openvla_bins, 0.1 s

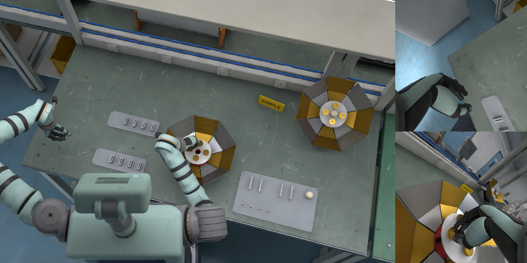R -31 66 1724, 4 40 91, 86 -48 18, 7, tips 9 30 103, 20 50 105, 5 50 104. L -521 17 1648, 61 34 72, 79 -38 -48, 16, tips 13 -25 105, 20 -54 105, 6 -54 106. Base. Camera 1718, -1 -41 -91

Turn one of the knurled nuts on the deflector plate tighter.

128 127 127 128 128 128 12 128 125 129 128 130 129 128 129 128 128 128 128 128 128 128 53 128 128 128 128 128 128 128 128 128 128 128 128
